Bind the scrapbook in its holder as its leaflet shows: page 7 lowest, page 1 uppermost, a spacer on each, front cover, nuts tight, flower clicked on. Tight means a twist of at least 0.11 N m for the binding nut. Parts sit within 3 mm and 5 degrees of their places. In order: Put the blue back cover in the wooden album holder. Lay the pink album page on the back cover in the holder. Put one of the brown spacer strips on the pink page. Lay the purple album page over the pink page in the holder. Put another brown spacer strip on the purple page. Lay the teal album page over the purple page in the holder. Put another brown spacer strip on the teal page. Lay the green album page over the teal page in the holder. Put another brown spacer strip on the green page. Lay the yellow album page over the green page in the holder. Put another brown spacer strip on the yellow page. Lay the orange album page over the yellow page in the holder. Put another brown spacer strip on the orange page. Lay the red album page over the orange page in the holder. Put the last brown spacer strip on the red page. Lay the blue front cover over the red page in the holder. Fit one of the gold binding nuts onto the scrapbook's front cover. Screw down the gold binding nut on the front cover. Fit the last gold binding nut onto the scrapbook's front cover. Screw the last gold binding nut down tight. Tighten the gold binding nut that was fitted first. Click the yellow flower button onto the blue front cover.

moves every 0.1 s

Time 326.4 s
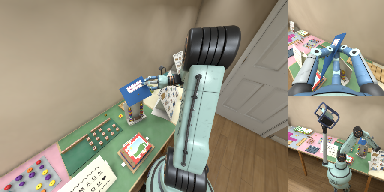C542 R498588376401515501511564576000t500491647i506505646m495505646e538518318

R495549461476489501500
R497551465477490499500
R499553466478491496500
R501554466480491495500
R502553466482491494500
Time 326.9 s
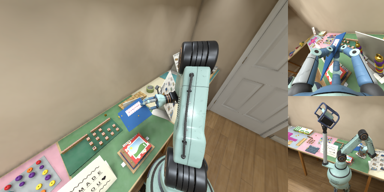C542 R497612358403513481503588547000t500491647i506504646m495505646e542529334

R503552467483492493500
R505551467484492492500
R505550467486491492500
R505547471489492493500
R504542479492495495500
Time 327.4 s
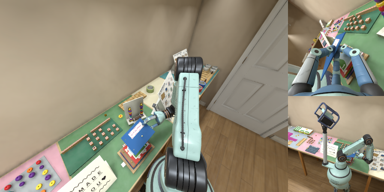C542 R499640339409516462509598520000t500491647i506504646m495505646e546547349

R502532488496497497500
R501520496
R500509499500499499500
hold
R500500500
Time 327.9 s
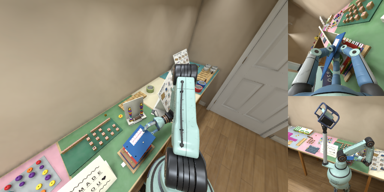C542 R500652335411517457511598515000t500491647i506504646m495505646e547556354

hold
R500500500
R499500499
R498501498499501500500
R496503496498501500500
R494505493497501500500
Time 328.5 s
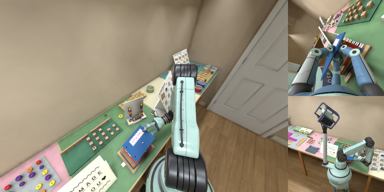C542 R499653334411517458512598514000t500491647i506504646m495505646e546556355

R493505492497501500500
R493505493497501500500
R494505493
R494505493498500500500
R495503494498501500500
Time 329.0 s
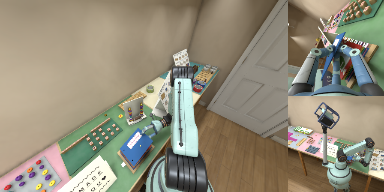C542 R496656330410515458512599509000t500491647i506504646m495505646e545560357

R497502497
R499501499499500500500
hold
hold
R501502499
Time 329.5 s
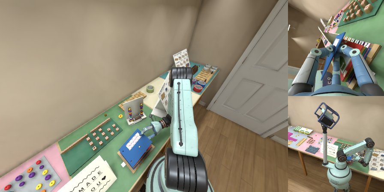C542 R495656329410514458512599508000t500491647i506504646m495505646e544561357

R501505499
R500506500
R500506500
R500506500
R501505500
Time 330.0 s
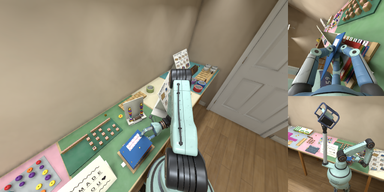C542 R495659329410514458512599508000t500491647i506504646m495505646e545564359

R501503500
R500501500
hold
hold
R501500500502499497500t500512494i487492491m513491491
R501499501504498495500t500504498i495497497m504497497
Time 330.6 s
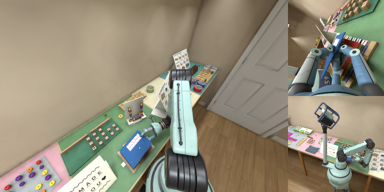C542 R495660329411516458513599509000t500491647i506504646m495505646e545564358

R501498501506497492500t500499500i501500500m499501500
R502499502508496489500t500497500i503501500m497502500
R503499502509494486500t500495500i504502500m496502500
R503500501509492485500t500488499i511505500m489505500
R504502500509490483500t500491499i510505500
